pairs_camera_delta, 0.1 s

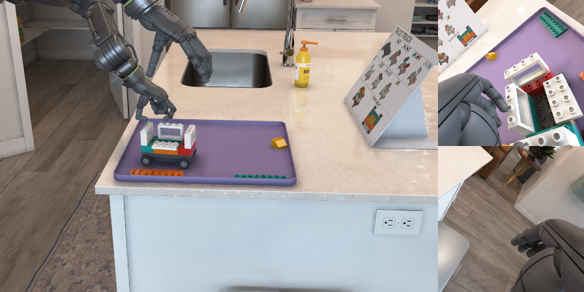R -71 -125 918, -1 92 39, 99 7 -13, 81, tips 13 -10 103, 18 89 104, 3 90 105, -11 90 102, -24 88 86. L -162 -62 1366, -2 92 40, -99 4 -16, 24, tips 13 -13 91, 13 -65 91, 5 -36 62, -8 -33 56, -18 -33 50. Base. Camera 588, 1 -92 -40

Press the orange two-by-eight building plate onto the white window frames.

R: position x=+0 y=+0 z=+0 | L: position x=+0 y=+0 z=+0 grip=-1 thumb thumb_x=+0 thumb_y=-1 thumb_z=+0 index index_x=+0 index_y=+0 index_z=+0 middle middle_x=+0 middle_y=+0 middle_z=+0 ring ring_x=+0 ring_y=+0 ring_z=+0 little little_x=+0 little_y=+0 little_z=+0 | base forward=+0 left=+0 turn_left=+0.0
